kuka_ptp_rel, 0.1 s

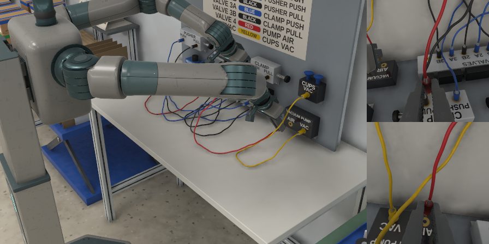R joints 92 41 -121 89 -125 38 -114, 790 -295 68, 57 6 -82, -10 100 1, 13. L joints 101 -8 -107 74 -111 75 -87, 738 -150 236, 57 6 -82, -10 100 0, 13. Torso joints 798. Base. Camera -260 -1380 979, 43 75 -51, 86 -51 -3

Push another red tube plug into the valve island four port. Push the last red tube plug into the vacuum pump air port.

R: PTP_REL {A1 -0.04, A2 -0.79, A3 -0.05, A4 -1.55, A5 1.31, A6 -0.52, A7 -1.15}
R: GRIP(0.0)
L: GRIP(0.0)
